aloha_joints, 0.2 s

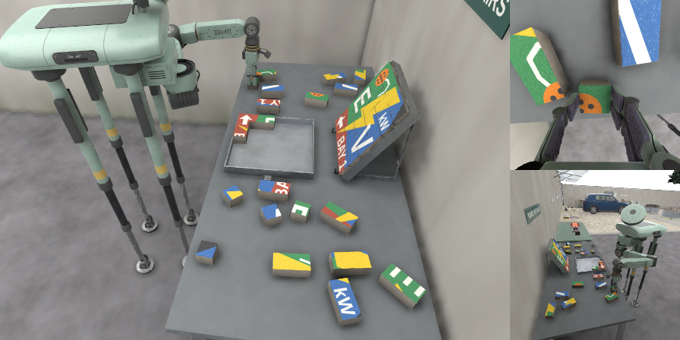R joints -103 99 80 113 78 96 8, 537 317 50, 0 0 -100, -33 -94 0, 51. Torso joints 571. Base. Camera 373 -1123 858, 8 70 -71, 99 -13 -2
[-1.797, 1.733, 1.396, 1.970, 1.354, 1.668, 0.142, 0.42, 0.571, 0.000, 0.000, 0.000]

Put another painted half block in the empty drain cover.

[-1.797, 1.743, 1.381, 1.964, 1.339, 1.678, 0.143, 0.34, 0.571, 0.000, 0.000, 0.000]
